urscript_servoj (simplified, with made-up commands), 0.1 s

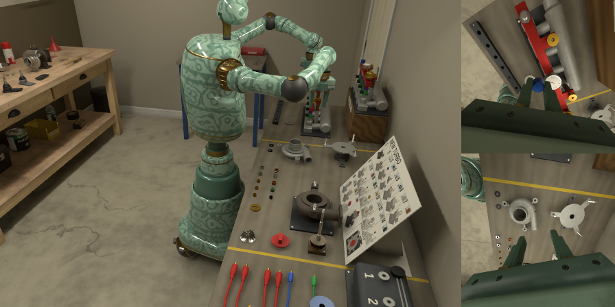R joints 101 54 -83 111 -126 124 102, 434 -252 261, -1 0 -100, 100 5 -1, 50. L joints 122 28 -121 88 141 -88 111, 517 165 230, 0 -1 -100, 57 -82 0, 22. Torso joints 374. Base. Camera -70 -1654 851, 7 86 -50, 100 -8 0
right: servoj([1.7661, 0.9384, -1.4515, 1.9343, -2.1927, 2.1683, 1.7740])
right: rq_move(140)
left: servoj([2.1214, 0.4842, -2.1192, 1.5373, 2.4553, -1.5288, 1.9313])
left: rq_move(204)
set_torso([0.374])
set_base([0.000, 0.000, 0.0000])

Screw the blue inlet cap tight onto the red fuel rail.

left: servoj([2.0848, 0.5340, -2.1001, 1.4516, 2.4481, -1.5906, 2.2257])
left: rq_move(255)
set_base([0.000, 0.000, -0.0003])
